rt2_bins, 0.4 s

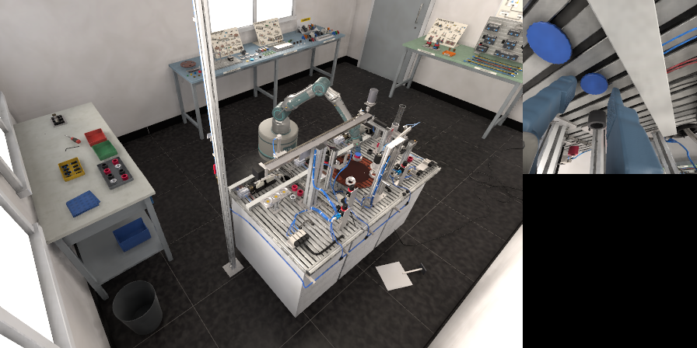R 599 328 824, 16 37 -91, -69 70 16, 51. Base. Camera 1568 -1380 2240, -58 45 -68, 61 79 0

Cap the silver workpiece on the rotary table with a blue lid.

0 128 128 126 128 128 128 109 128 128 128
